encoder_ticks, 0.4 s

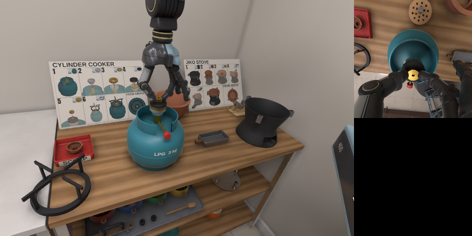R joints -32 37 -43 105 32 51 94, 700 1 269, 0 0 -100, -50 -87 0, 19, tips 0 -22 175, 30 95 176, 0 20 177, -30 95 176. Torso joints 569. Camera 363 493 552, 39 -76 -52, -85 -52 11
1681,2467,1555,3247,2414,2628,3112,19,0,-22,175,30,95,176,0,20,177,-30,95,176,569

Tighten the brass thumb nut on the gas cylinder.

1676,2469,1549,3247,2419,2629,3136,4,0,8,160,30,95,176,0,-26,149,-30,95,176,569
